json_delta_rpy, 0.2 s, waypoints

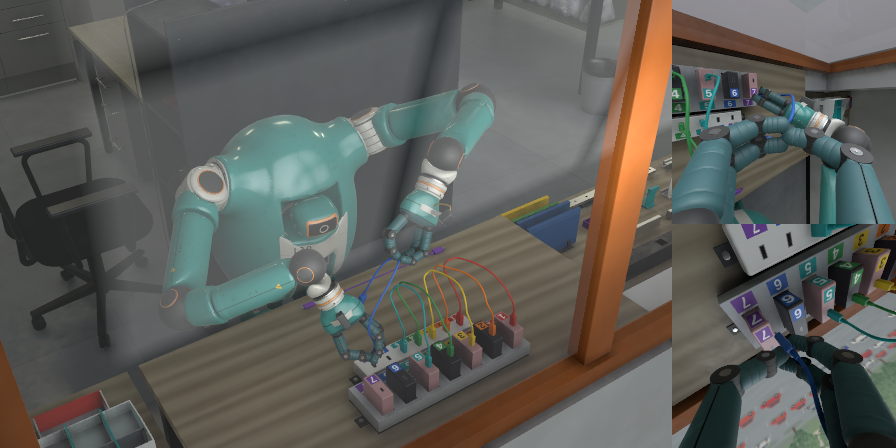R 576 -131 135, 45 32 -83, 23 86 46, 0, tips 0 -3 140, 12 12 145, -12 0 141. L 538 -44 315, 21 -67 -71, -9 -74 67, 0, tips 0 7 129, 12 -3 130, -12 -2 130. Base. Camera 1536 -782 1233, -71 43 -55, 54 84 -4

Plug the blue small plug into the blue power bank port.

{"right": {"position": {"x": 21.0, "y": 9.3, "z": -3.3}, "rotation": {"roll": 1.4, "pitch": 0.4, "yaw": -5.3}, "thumb": {"thumb_x": 0.0, "thumb_y": 24.4, "thumb_z": -18.6}, "index": {"index_x": 0.0, "index_y": -28.9, "index_z": -15.3}, "middle": {"middle_x": 0.0, "middle_y": -15.5, "middle_z": -9.5}}, "left": {"position": {"x": 25.6, "y": 16.1, "z": -14.3}, "rotation": {"roll": 0.0, "pitch": 0.0, "yaw": 1.9}, "thumb": {"thumb_x": 0.0, "thumb_y": -11.7, "thumb_z": -8.4}, "index": {"index_x": 0.0, "index_y": 9.7, "index_z": -6.3}, "middle": {"middle_x": 0.0, "middle_y": 8.6, "middle_z": -5.7}}, "base": {"forward": -0.2, "left": 0.1, "turn_left": 0.0}}
